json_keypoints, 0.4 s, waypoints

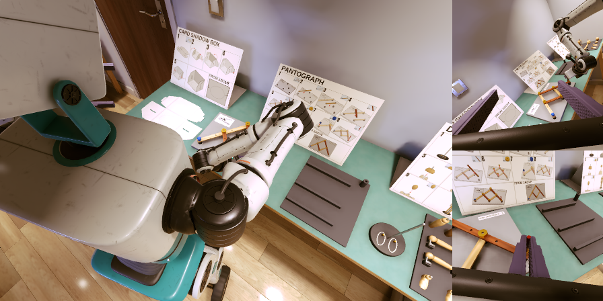R 397 -250 98, 56 -60 -57, -73 -68 0, 6. L 355 251 393, 49 -85 -19, -85 -42 -32, 128. Base. Camera -57 -305 835, 52 22 -82, 32 -95 -4
{"right": {"points": [330.3, -177.8, 166.4, 406.6, -241.1, 97.6, 387.6, -258.7, 97.5]}, "left": {"points": [296.2, 352.7, 415.0, 292.4, 219.4, 369.1, 418.1, 281.8, 416.0]}, "base": [0.0, 0.0, 0.000]}

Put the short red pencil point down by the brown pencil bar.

{"right": {"points": [330.3, -177.0, 161.5, 404.4, -242.5, 92.8, 389.7, -256.1, 92.7]}, "left": {"points": [295.9, 352.5, 415.0, 292.4, 219.2, 369.1, 418.0, 281.9, 416.1]}}
